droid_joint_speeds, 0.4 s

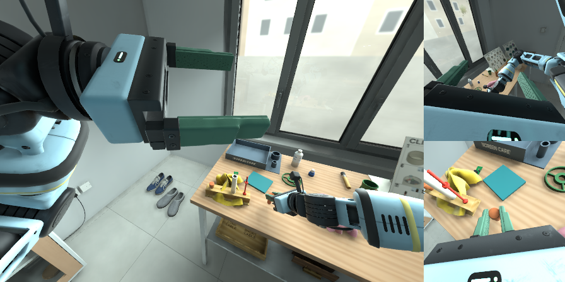R joints 112 57 -116 113 -157 38 77, 573 -245 72, 71 23 -66, 31 -95 1, 22. L joints 98 21 -29 130 -103 63 2, 357 -26 534, 20 -98 -7, -91 -16 -38, 110. Torso joints 431. Base. Camera 190 0 565, 86 0 -52, 0 -100 0

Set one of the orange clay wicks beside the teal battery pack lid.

[-0.05, 0.07, 0.04, -0.17, 0.18, -0.26, -0.32, 1.00, -0.01, 0.00, -0.01, 0.00, -0.01, 0.00, 0.00, 0.00, 0.003, 0.000, 0.000, 0.000]
